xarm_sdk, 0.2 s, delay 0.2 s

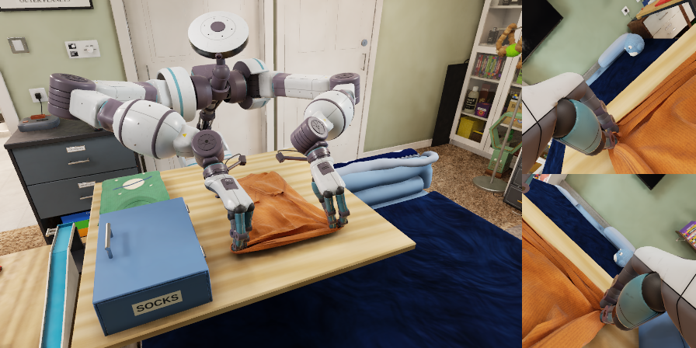R 899 -320 894, 26 -15 -95, 96 0 27, 0, tips 20 46 154, 29 64 155, 6 66 155. L 963 -65 892, 29 8 -95, -92 30 -26, 0, tips 20 -48 154, 30 -64 155, 7 -64 156. Base. Camera 1467 -595 1407, -76 46 -46, 53 85 -2
right.set_servo_cartesian([899.5, -320.3, 893.6, 164.4, 8.0, 87.6])
right.set_gripper_position(0)
right.move_thumb(20.4, 46.2, 154.3)
right.move_index(28.7, 64.0, 155.3)
right.move_middle(6.4, 66.2, 155.3)
left.set_servo_cartesian([962.9, -65.2, 891.5, -164.8, 9.1, -105.8])
left.set_gripper_position(0)
left.move_thumb(19.7, -47.6, 154.2)
left.move_index(30.4, -64.1, 155.4)
left.move_middle(6.5, -64.2, 156.2)
base.move(0.0, 0.0, 0.0)

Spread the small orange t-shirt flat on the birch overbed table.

right.move_thumb(23.4, 71.2, 144.3)
right.move_index(28.7, 49.0, 149.3)
right.move_middle(6.4, 61.2, 151.3)
left.set_servo_cartesian([962.9, -65.3, 891.6, -164.8, 9.1, -105.8])
left.move_thumb(23.7, -71.6, 144.2)
left.move_index(29.4, -49.1, 149.4)
left.move_middle(6.5, -57.1, 151.2)
